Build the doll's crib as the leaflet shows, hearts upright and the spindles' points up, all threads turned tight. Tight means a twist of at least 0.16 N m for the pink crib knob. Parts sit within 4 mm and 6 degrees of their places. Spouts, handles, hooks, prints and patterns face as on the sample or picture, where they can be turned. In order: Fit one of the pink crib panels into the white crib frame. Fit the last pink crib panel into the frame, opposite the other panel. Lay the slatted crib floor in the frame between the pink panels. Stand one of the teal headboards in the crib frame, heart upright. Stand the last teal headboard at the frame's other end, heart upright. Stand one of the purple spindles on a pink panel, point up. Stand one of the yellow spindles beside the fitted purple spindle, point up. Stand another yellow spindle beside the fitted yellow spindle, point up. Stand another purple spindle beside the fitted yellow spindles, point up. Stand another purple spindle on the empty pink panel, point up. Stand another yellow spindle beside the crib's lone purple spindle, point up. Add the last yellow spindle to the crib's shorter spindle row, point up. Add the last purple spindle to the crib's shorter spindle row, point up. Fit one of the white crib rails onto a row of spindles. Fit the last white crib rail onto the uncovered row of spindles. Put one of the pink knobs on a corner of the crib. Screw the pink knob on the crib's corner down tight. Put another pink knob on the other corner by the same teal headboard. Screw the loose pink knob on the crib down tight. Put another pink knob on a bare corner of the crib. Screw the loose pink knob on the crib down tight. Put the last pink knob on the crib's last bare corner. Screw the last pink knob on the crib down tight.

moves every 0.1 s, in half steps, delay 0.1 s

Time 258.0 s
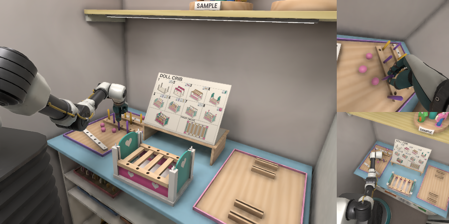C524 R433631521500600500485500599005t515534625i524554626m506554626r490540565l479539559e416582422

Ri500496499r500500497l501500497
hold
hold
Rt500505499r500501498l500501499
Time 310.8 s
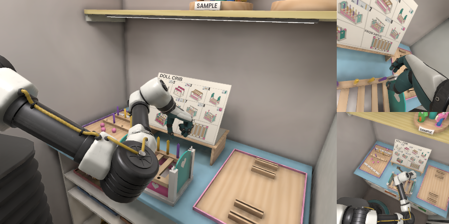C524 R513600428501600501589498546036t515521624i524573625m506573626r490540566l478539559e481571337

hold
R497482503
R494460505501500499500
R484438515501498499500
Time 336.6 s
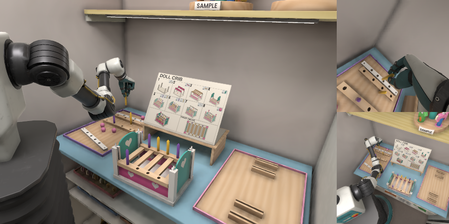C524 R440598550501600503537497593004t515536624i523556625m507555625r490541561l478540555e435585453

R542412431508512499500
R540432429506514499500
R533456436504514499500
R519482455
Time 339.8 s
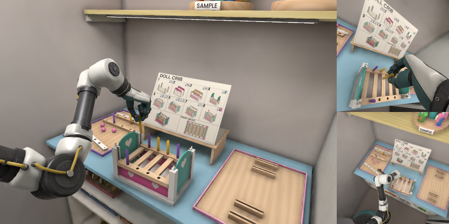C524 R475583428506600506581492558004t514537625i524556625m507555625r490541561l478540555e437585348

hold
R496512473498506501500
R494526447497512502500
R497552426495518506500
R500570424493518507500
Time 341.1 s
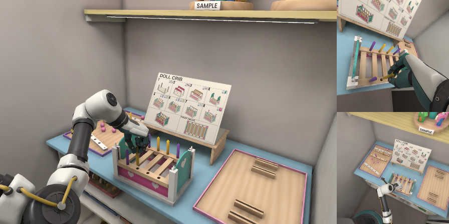C524 R475607410500600500589500545004t514537625i524556625m507555625r490541561l478540555e443588322

hold
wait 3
Rt502505498
hold
hold
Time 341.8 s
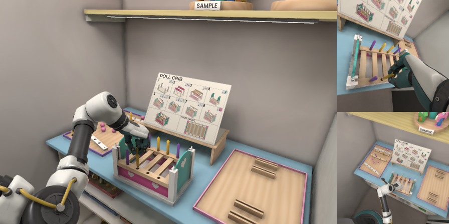C524 R475608410500600500589500545004t515537624i524556625m507555625r490541561l478540555e443588322

hold
hold
R497502502
hold
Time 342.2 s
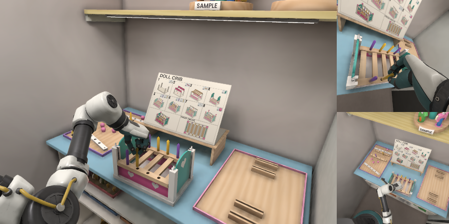C524 R475608410500600500589500545004t515537624i524556625m507555625r490541561l478540555e443588323

hold
hold
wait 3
R499506498499500498500
R499512498
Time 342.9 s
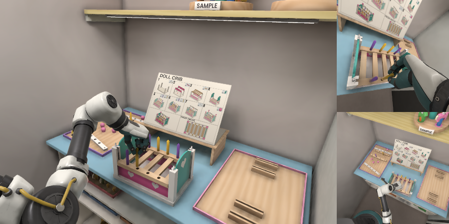C524 R475608410501600500589499545004t515537624i524556625m507555625r490541561l478540555e442589323

R497518500499500498500
R497518500
R497518500
R499518498
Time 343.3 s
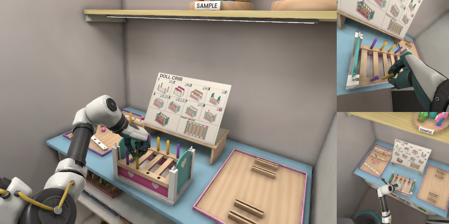C524 R475611410501600500589499545004t515537624i524556625m507555625r490541561l478540555e440591323

R497514500t500504499
hold
hold
hold
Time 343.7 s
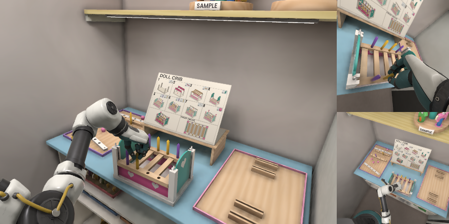C524 R475613410501600500589499545004t515537624i524556625m507555625r490541561l478540555e440591322

Rt500502500i500499500m500499500
Rt501500500i500501500m500499500
Rt500498500i500502500m500502500
Rt500496500i500504500m500505500
Rt500489500i501511500m500513500r500500501l500500501
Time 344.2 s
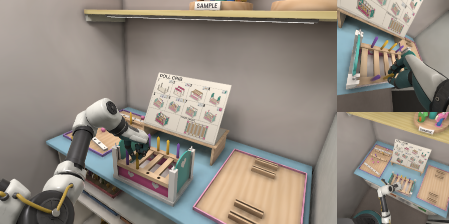C524 R475613410501600500589499545007t515535624i524557626m507556625r490541561l478540555e440591322

Rt500487500i500514500m500517500r500500502l500500502
Rm500512500
Rr500500502l500500502
Rr500500502
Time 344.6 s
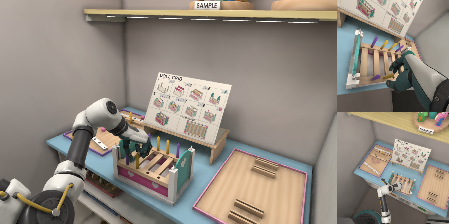C524 R475613410501600500589499545034t515523624i524571626m507572625r490541563l478540557e440591322

Rr500500502
Rl501500501
Rr500499501
Rr500499501
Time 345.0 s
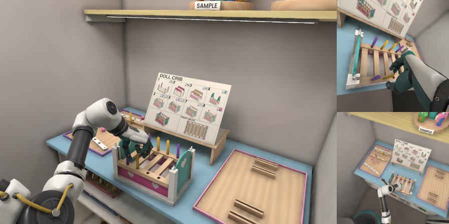C524 R475613410501600500589499545036t515521624i524572626m507572625r490541565l478540558e440591322

Rr500499501l500499501
hold
hold
R500490500
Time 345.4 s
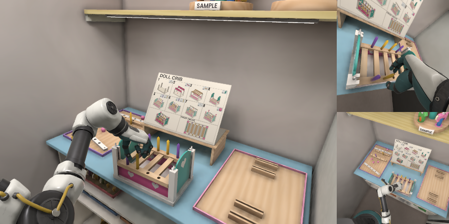C524 R475613410501600500589499545036t515521624i524572626m507572625r490540566l478539559e440591322

R500472500
R500448503
R501430509
R506428515
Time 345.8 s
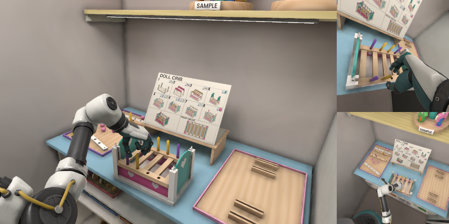C524 R475606410501600500589499545036t515521624i524572626m507572625r490540566l478539560e443588325

R510446520499500498500
R508470519
R504488512
hold
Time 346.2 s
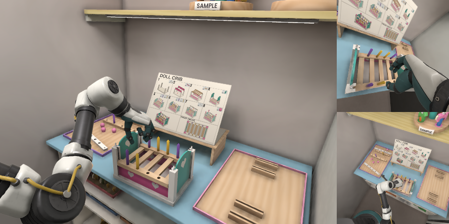C524 R477596414502600499589499546036t515521624i524572626m507572625r490540566l478539560e443586332

hold
hold
B502498504
B508492514
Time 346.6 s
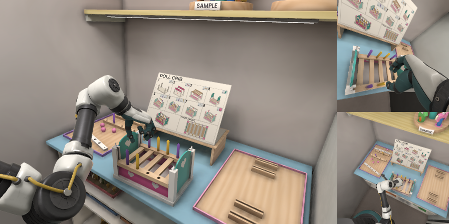C524 R477596414502600499589499546036t515521624i524572626m507572625r490540566l478539560e443586332

B517484529
B527477544
B535471556
B540466565
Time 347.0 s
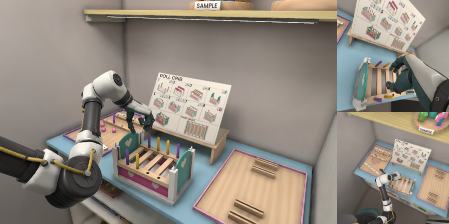C524 R474596439502600500583499556036t515521624i524572626m507572625r490540566l478539560e450586353

B544463571
B546462575
B545463574
B541466568
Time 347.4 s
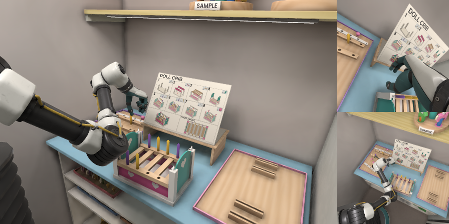C524 R463597483502600500569499572036t515521624i524572626m507572625r490540566l478539560e457587394

B537470561
B529475549
B521482535
B512489520
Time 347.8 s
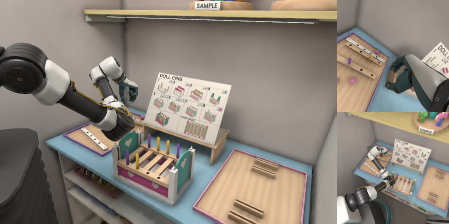C524 R448597511502600500558499582036t515521624i524572626m507572625r490540566l478539560e456587422

hold
hold
hold
hold
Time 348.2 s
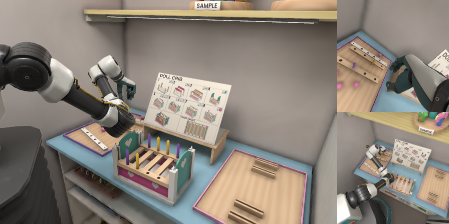C524 R447596513502600500557499582036t515521624i524572626m507572625r490540566l478539560e456587425

hold
hold
hold
hold
R498500520
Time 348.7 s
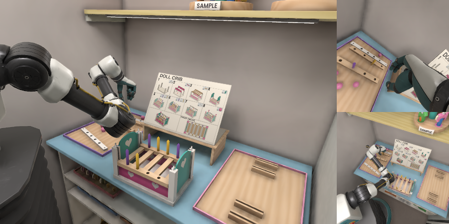C524 R447597513502600500557499582036t515521624i524572626m507572625r490540566l478539560e456586425

R500504546
R494522569500502500500
R494546579500504500500
R494566581
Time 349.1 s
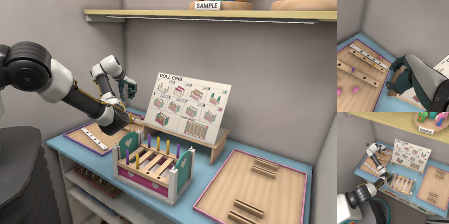C524 R447599523501600500557499582036t515521624i524572626m507572625r490540566l478539560e444588433

R497574575500500500500
R501572560502498502500
R504564548502498502500
R504554532502498502500
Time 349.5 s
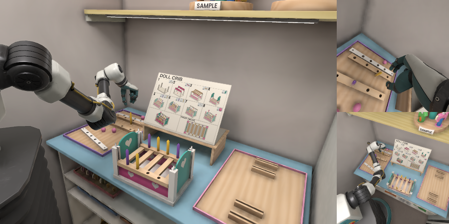C524 R447612536500600499557500582036t515521624i524572626m507572625r490540566l478539560e434587439

R500544518502498500500
R499528506
hold
hold
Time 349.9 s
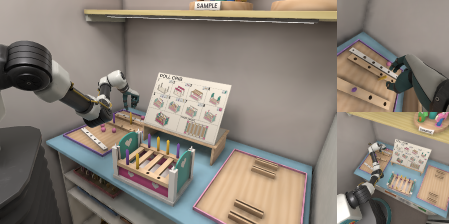C524 R447620540500600500557500582036t515521624i524572626m507572625r490540566l478539560e432586440

hold
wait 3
R500500496
hold
hold
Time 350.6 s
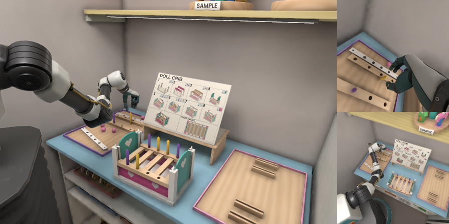C524 R448620540500600500557500582036t515521624i524572626m507572625r490540566l478539560e432587440

R500500498
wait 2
R498516500t500505500i500494500m500495500
R496532502
R496544502t500505500m500495500
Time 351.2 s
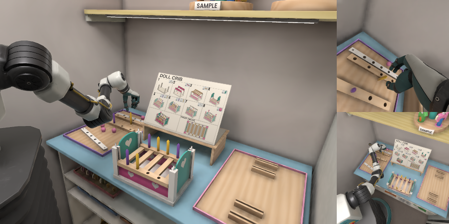C524 R448622540500600500557500582029t515525624i524568626m507569625r490540566l478539560e431587440

R498542502t500505500i499494500m500495500
R498538500t500504500i500494500m500495500
R498532500t500504500i500494500m500495500
R498520498t500504500i500494500m500495500
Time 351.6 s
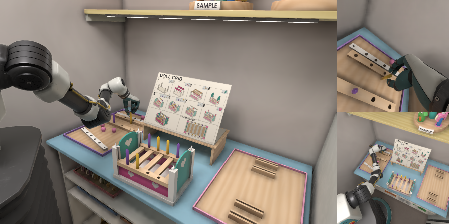C524 R447630541500600500557500582018t515530624i524561626m507563625r490540566l478539560e429587440

Rt500504500i500494500m500495500
Rt500505500i500494500m500495500
Rt500505500i500494500m500495500
Rt500505500i500494500m500495500
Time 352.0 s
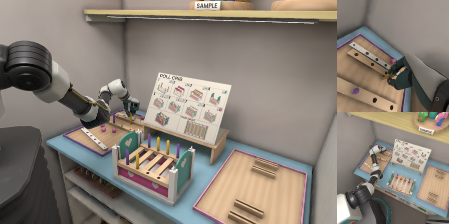C524 R447631541500600500557500582006t515535625i524555626m507557625r490540566l478539560e429588440

Rt500503500m500494500
Rt500504499i499497499m499498499
Rt500506498i499498498r500501498l501500498
Ri499499499r500500497
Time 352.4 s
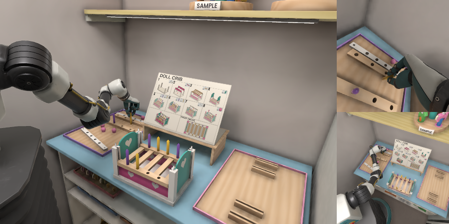C524 R447631541500600500557500582003t515535625i524550626m506555626r490540565l479539559e429588440

Rt501506498i500501499l501500497
Rm500498499r500500497
hold
R500488498l500501499
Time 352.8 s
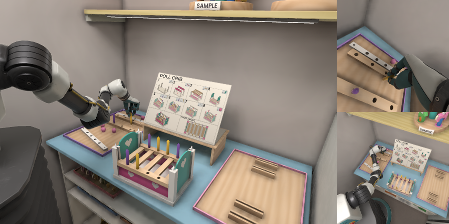C524 R447631541500600500557500582003t514535625i523550626m506555625r490540562l479539556e429588440

R500470498
R500444498
R498422496
R497404490
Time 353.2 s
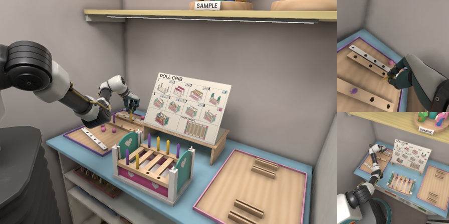C524 R447621541500600500557500582003t514535625i523550626m506555625r490541561l479540556e431587440

R496394482502500500500
R495390472502502500500
R493394463502502500500
R494400450502502500500
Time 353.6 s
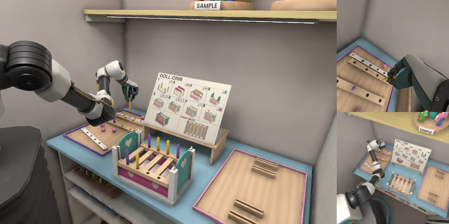C524 R447601536500600502557498582003t514535625i523550626m506555625r490541561l479540556e436584441

R493408440502502502500
R494426436502500502500
R497450442
R499474458
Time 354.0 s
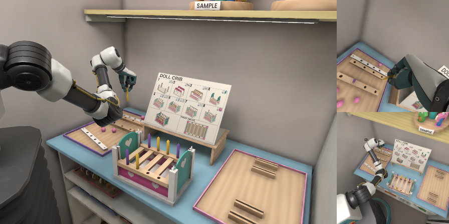C524 R446586525500600504558497582003t514535625i523550626m506555625r490541561l479540556e444584437

hold
hold
hold
R498500498
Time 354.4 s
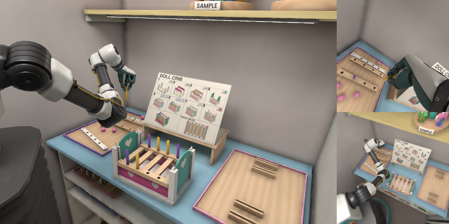C524 R446584523500600503558497582003t514535625i523550626m506555625r490541561l479540556e447583436

B499500499
B495503492
B486509479
B476516464
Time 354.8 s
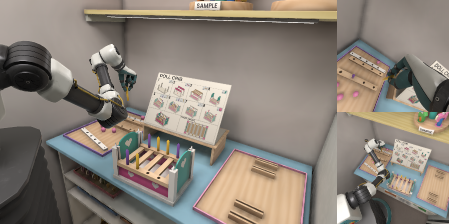C524 R450585519500600503560498580003t514535625i523550626m506555625r490541561l479540556e448583431

B468522451
B461527440
B456531432
B453533427
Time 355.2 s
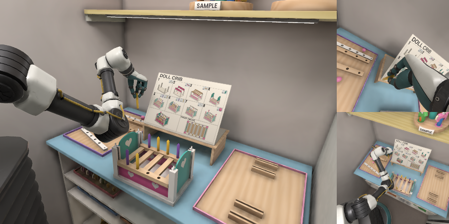C524 R470584484500600503572498569003t514535625i523550626m506555625r490541561l479540556e454583399

B453533425
Rt503506499r500501499l500500499 B454533427
B457530433
R496502502499500498500 B463526442
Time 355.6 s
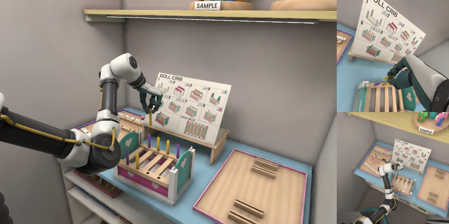C524 R486584438501600503585497552003t515535625i523550626m506555625r490541561l479540555e453583359

B470520453
B479514467
B488508481
hold
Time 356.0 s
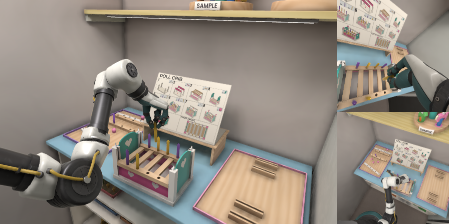C524 R491584413502600503590497543003t515535625i524550626m506555625r490541560l479540555e450583339

hold
hold
hold
hold
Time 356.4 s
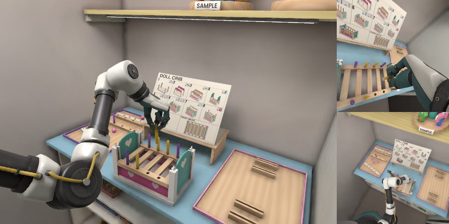C524 R492585414502600502590497543003t515535625i524550626m506555625r490541560l479540555e449583339

hold
hold
hold
R487506482498498501500
R474514465t501506498i500501500
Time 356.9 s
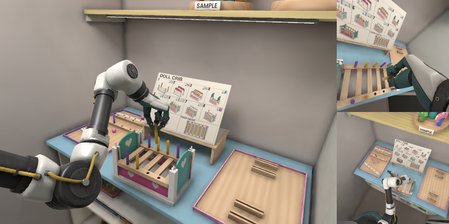C524 R491584414502600502590497543003t515535625i524550626m506555625r490541560l479540555e450584338

R470540453498496501500
R473564453497496502500
R481576464
R489570478
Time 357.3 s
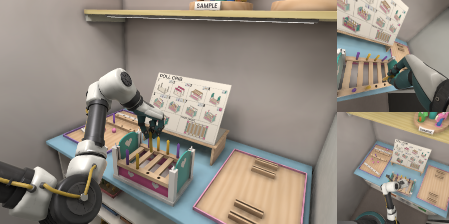C524 R486593406501600501589499545003t515535625i523550626m506555625r490541560l479540555e453586323

R494554492
R496540495
R496530498
R499528498
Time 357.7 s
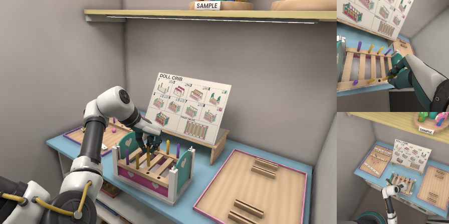C524 R485603404500600501589500545003t515535625i523550626m506555625r490541560l479540555e452588318

R497524500
R497520500
R497512500
hold
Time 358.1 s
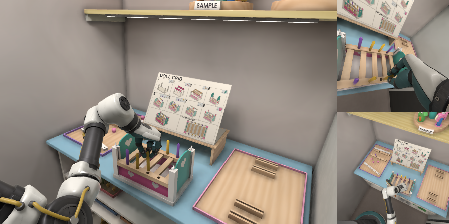C524 R485607403500600500589500545003t515535625i523550626m506555625r490541560l479540555e450590318

hold
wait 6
R498502501
hold
hold
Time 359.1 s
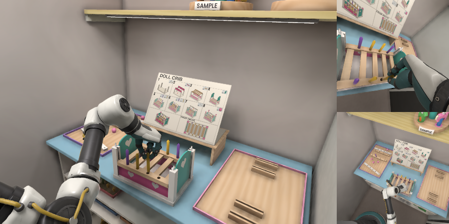C524 R485608404500600500589500545003t515535625i523550626m506555625r490541560l479540555e450590318

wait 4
R498506501499500506500
R500512503500500510500
R500516503
R498518501
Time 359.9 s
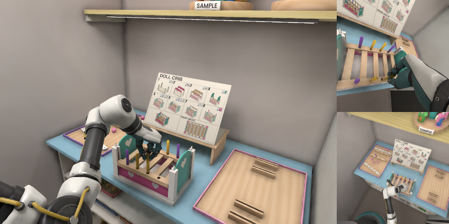C524 R485609404496600500589503545003t515535625i523550626m506555625r490541560l479540555e451589318

R498520501
R498522501
R497516500
hold
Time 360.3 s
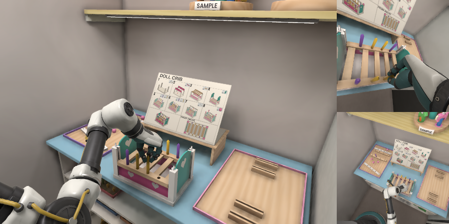C524 R485613404496600500589504545003t515535625i523550626m506555625r490541560l479540555e449591318

hold
hold
Rt500503499m500499499
Rt500499500m500499500
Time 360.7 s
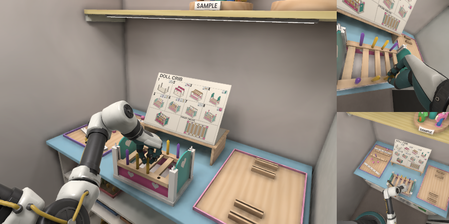C524 R485613404496600500589504545003t515535625i523550626m506555625r490541560l479540555e449591317

Rt500498500i500502501m500502500
Rt501496500i500506501m500505500
Rt501491500i500516501m500512500r500500501l500500501
Rt501485499i500523500m500516500r500499503l500500502
